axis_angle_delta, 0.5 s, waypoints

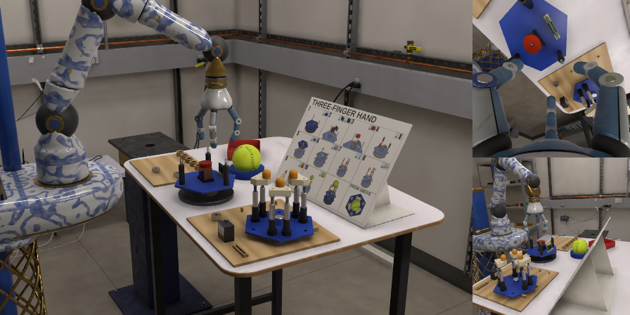R 473 -137 196, -1 0 -100, 43 -90 0, 85, tips 0 -57 147, 42 24 147, -40 23 147. Base. Camera -172 -1566 650, 42 85 -31, 89 -45 -1

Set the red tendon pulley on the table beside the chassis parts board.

position: -1.2 5.9 -2.8; rotation: 0.02 -0.02 -1.00 0.7; gripper: 5.8; thumb: 0.0 1.9 0.0; index: -1.0 -0.6 0.0; middle: 0.9 -0.6 0.0
base: 0.0 0.0 0.0
